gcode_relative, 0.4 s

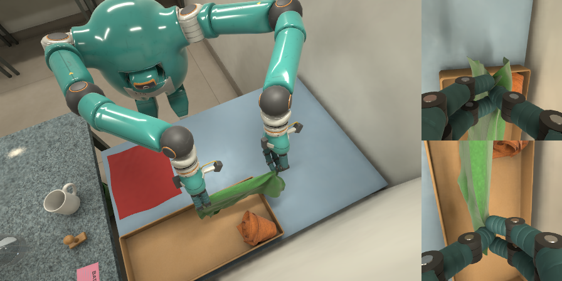R 675 111 207, 39 6 -92, 91 15 40, 0, tips 0 -6 145, 12 3 146, -12 4 146. L 632 354 206, 39 7 -92, 91 15 39, 0, tips 0 6 145, 12 -6 147, -12 -2 147. Base. Camera 804 137 833, -44 7 -89, 25 97 -5

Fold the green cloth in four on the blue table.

T1 G91 G1 X0.9 Y0.3 Z0.2 A0.1 B-0.3 C-0.1 S0.0
T2 G91 G1 X0.7 Y-0.3 Z-0.1
